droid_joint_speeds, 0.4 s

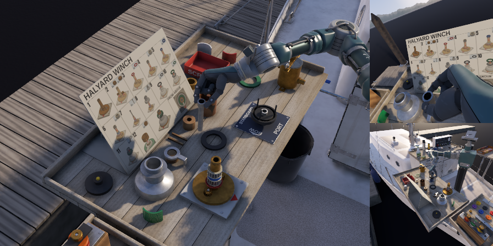R joints 77 80 -72 118 59 -39 102, 580 -234 222, 43 70 -57, 86 -52 1, 10, tips 15 28 125, 15 62 126, 7 45 63, -10 43 56, -22 42 51. Torso joints 659. Base. Camera 584 729 1094, 3 -70 -71, -100 -6 1

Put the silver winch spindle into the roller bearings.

[0.22, -0.28, 0.08, 0.14, 0.42, -0.20, -0.29, 1.00, 0.000, 0.000, 0.000, 0.000, 0.000, 0.000, 0.000, 0.000, 0.000, 0.000, 0.000, 0.000, 0.000, 0.000, 0.000, -0.002, 0.000, 0.000, 0.000]
